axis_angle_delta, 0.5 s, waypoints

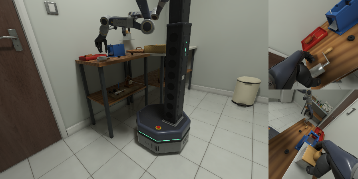R 589 -186 1017, 0 0 -100, 0 100 0, 50, tips 15 13 124, 23 78 125, 6 78 126, -10 43 56, -22 42 50. L 395 298 885, -1 0 -100, -100 0 1, 61, tips 15 -9 125, 24 -85 125, 7 -85 125, -10 -40 66, -22 -40 59. Base. Camera -515 916 950, 64 -67 -37, -74 -67 -6

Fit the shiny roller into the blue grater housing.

right position: 0.0 0.0 0.1; rotation: -0.97 -0.22 0.13 0.1; gripper: 3.6; thumb: 0.2 2.9 -0.7; index: -0.1 -1.6 -0.3; middle: 0.0 -1.5 -0.4; ring: 0.0 0.0 0.0; little: 0.1 -0.1 0.0
left position: 1.4 0.2 -4.5; rotation: 1.00 0.03 0.02 0.5; gripper: 5.5; thumb: 0.0 -0.5 0.0; index: 0.0 0.4 0.0; middle: 0.0 0.4 0.0; ring: 0.0 0.0 -0.1; little: 0.1 0.0 -0.1
